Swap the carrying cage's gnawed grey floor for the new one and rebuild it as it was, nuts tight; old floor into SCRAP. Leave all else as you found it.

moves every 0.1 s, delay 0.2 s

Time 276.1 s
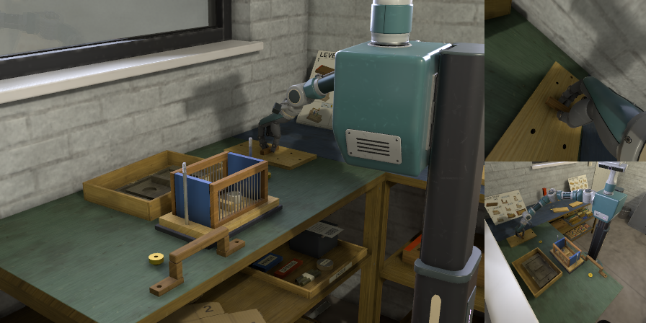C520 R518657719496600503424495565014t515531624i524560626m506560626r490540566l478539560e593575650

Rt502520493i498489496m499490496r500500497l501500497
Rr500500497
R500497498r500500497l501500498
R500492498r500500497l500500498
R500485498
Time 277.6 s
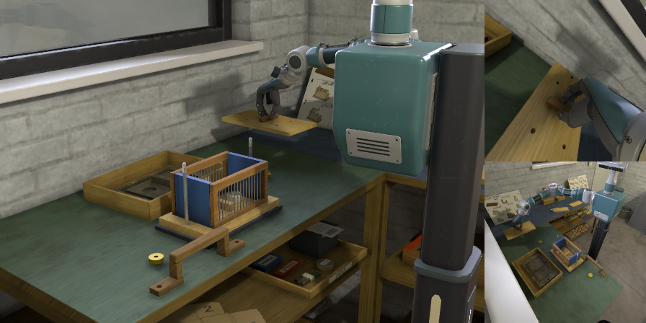C520 R516625713496600504423495563011t515533624i523559626m506559625r490542557l478541552e604564649

R484489465499481500500e501500499
R481490457500481500500e500500499
R479491453500481500500e499499500
R480490453500481500500e496499501
R479491453499481500500e494498501
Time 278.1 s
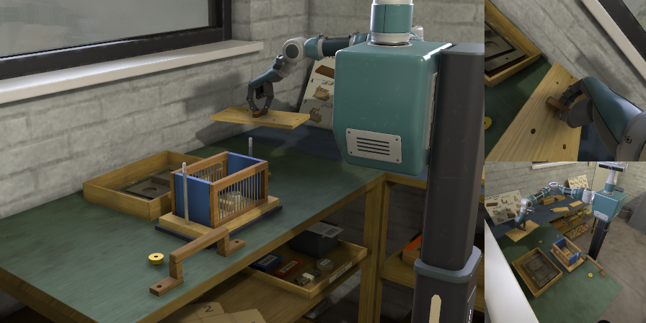C520 R508619697495600503408495538011t515533624i524559626m506559625r490542556l478541551e605563649

R479492452499481500500
R479491452500481500500
R479491453500481500500
R479491453499481501500
R479492453499481500500
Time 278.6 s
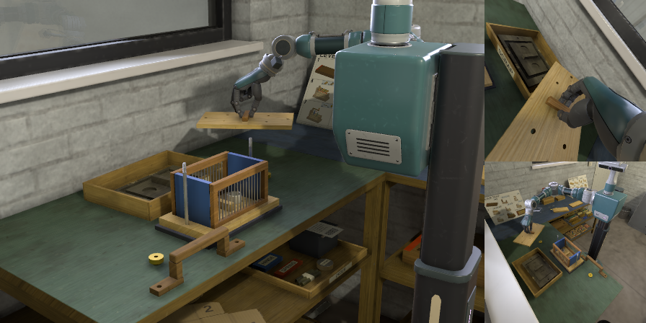C520 R497615673495600501400495505011t515533624i524559626m506559625r490542556l478541551e601563649

R479491453500481500500e481496502
R479490453500481500500
R479490452500481500500
R479491453499482500500
R479492453499482500500
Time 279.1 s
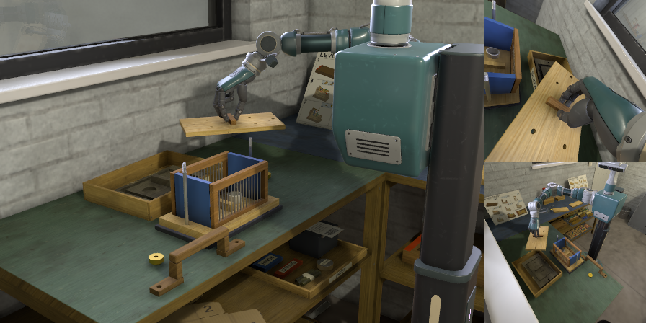C520 R486612650495600499404495472011t515533624i524559626m506559625r490542556l478541551e591562651

R479492453500481500500e470496499
R480492452500481500500
R480490453500482501500
R480490455500482501500
R481492458500483500500
